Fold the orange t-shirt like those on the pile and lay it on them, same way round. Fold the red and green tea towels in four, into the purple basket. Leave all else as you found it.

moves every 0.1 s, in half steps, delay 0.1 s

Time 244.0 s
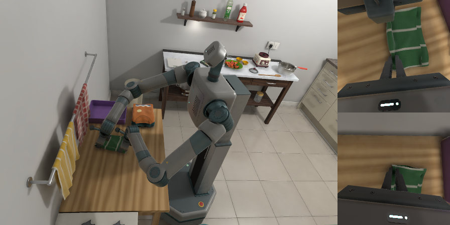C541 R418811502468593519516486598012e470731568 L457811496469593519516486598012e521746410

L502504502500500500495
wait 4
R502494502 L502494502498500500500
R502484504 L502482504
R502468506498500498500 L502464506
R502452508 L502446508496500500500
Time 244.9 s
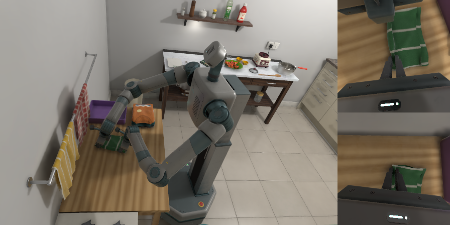C541 R419810502468593519516486598011e470731568 L457810496468593519516486598011e520746410

R502440510496498500500 L504434510496498500500
R503436512 L505428514494498500500
R503434514496496502500 L505430520494494502500
R503434516496494502500 L505430524494492502500
R505436518494492502500 L507432530494492502500e463472532
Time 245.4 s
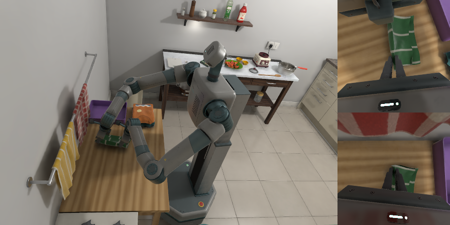C541 R419799504468593516515488598010e468725574 L457798499468593516515489598011e516741412

R505436524494492502500 L508432536494492502500e462470538
R505436526494492502500 L508434540494492504500e460470544
R505436528496492502500 L510436546494490504500
R507438528496492504500 L510438546494490504500
R507438528496490504500 L508440546494488504500
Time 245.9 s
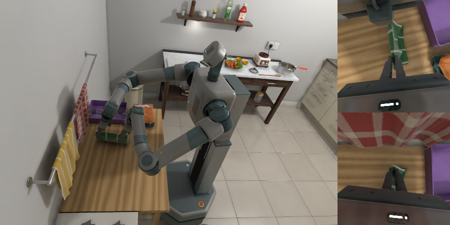C541 R419786509465593510509493599010e466720584 L458784506464593510509493599011e508735420

R507440530494488504500 L508442546494488504500
R507440530494486504500 L508444548496486504500e465470564
R507440530494482504500 L508444550496484504500e459448562
R507440530494482504500 L508446550494482504500e453424560
R507444530494482504500 L508450548494484504500e455414560
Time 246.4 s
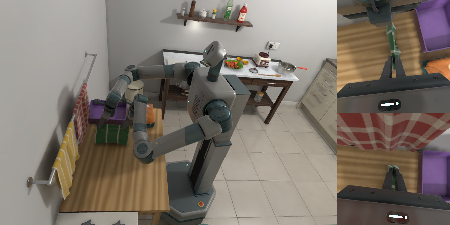C541 R421773515461592503500497600010e465714596 L459772516461592502499497600011e500729433

R507448528496484504500 L506456546496484504500e461416558
R507458522496486504500 L506464538498488504500e472434547
R507470516498490504500 L505474528498492502500e482454535
R504482508 L505484514e491474518
R504490502 L504492504500498500500e496488508
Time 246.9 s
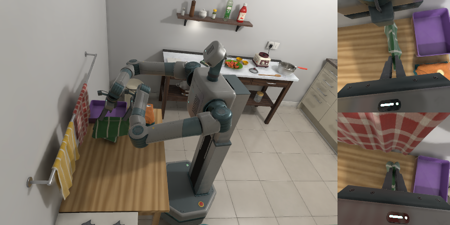C541 R422763521459591495489500599010e467709607 L460763526458591495489500599011e492713445

L504496500
hold
hold
hold
hold
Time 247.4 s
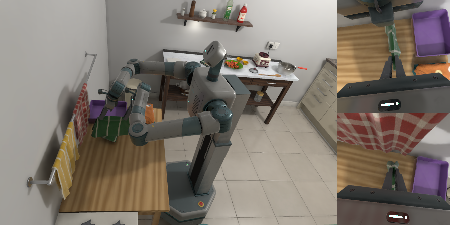C541 R422762521458591495488500599010e467708608 L460762526458591495488500599011e491711446

R502498498
L504498496
hold
hold
R502498498
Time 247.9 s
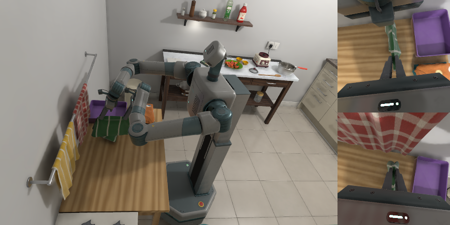C541 R422762522458591495488500599010e467708608 L460762526458591495488500599011e491711446

hold
hold
hold
Le504518502
Le508534506
Le512550507
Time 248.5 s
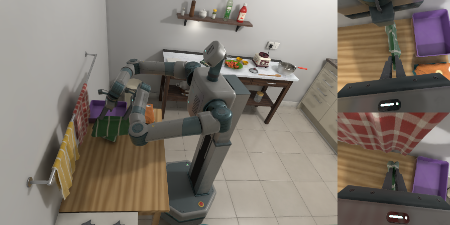C541 R422762521458591495488500599010e467708607 L460762526458591495488500599011e492712446

Le512548509
Re506534494
Re509556488
Re515576483
R502498498e517576479
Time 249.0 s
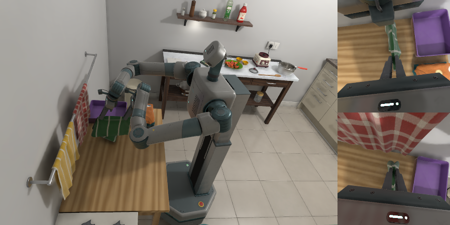C541 R422762521459591495488500599010e468712607 L460762526459591495488500599011e493720447

Re519576475
Re519574471
Re521574469
Re522572465
R506494498500500504500e521558469 L504496498500500502500
